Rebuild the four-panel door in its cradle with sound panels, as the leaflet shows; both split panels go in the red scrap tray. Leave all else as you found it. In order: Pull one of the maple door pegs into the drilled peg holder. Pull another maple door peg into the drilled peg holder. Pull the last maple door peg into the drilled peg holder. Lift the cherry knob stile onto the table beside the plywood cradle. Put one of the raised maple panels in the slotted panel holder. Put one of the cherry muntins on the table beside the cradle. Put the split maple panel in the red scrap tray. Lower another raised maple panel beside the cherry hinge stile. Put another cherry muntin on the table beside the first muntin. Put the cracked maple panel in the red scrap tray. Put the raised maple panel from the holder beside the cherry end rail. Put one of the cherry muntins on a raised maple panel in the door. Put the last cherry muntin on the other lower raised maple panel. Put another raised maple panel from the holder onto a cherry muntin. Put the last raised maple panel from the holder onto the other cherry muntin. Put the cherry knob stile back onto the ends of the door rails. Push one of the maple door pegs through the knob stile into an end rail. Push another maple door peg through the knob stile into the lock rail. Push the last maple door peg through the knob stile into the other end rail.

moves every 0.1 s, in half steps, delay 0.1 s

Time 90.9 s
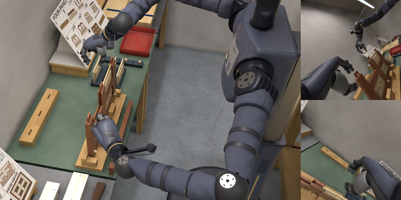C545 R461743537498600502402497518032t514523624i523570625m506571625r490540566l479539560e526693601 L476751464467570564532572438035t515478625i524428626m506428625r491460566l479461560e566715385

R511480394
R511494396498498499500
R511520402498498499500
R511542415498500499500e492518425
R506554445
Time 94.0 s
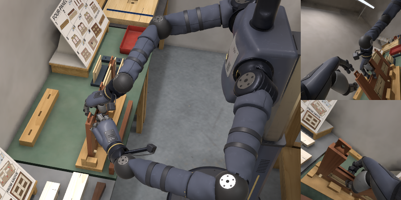C545 R465783504500600500402500518015t515530624i524561626m506561626r490540566l479539560e524720572 L476751464467570564532572438035t515478625i524428626m506428625r491460566l479461560e566715385

R500482500m499493497r500500497
R500462500r500500497l501501497
R500434500
R502410501r500500497
R502394501t501512496r500500497l500500498e489446507
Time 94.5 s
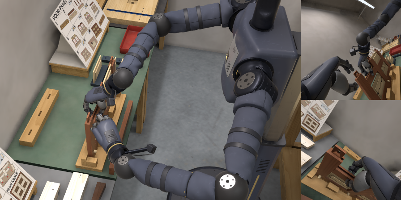C545 R465772504500600500402500518014t515532625i523561625m506561626r490540561l479540555e523714574 L476751464467570564532572438035t515478625i524428626m506428625r491460566l479461560e566715385

R500390500e491438507
R502390501r500501497l500500498e492438504
R506396506
R524412527
R547440552t501512497r499501499l500501499
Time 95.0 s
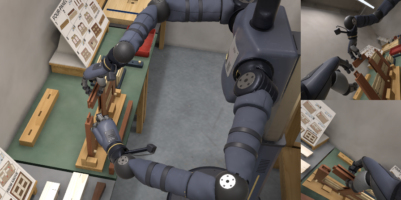C545 R466743505500600500402500518014t515532624i523561625m506561625r491541557l479540552e521699578 L476751464467569564532572439035t515478625i524428626m506428625r491460566l479461560e566715385

R560480572
R562518583e517510593
R560542584m500492497r500502499l500501499
R555556580
R549564578
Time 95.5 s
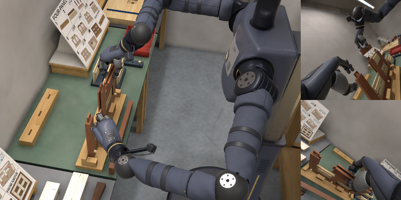C545 R480742523499600500402499518014t515532625i523561625m506561625r490542556l478541551e525701597 L476751464467570564532572438035t515478625i524428626m506428625r491460566l479461560e566714385

R543566578
R541570578e543532576
R537574576e547528571
R534576573
R530576572
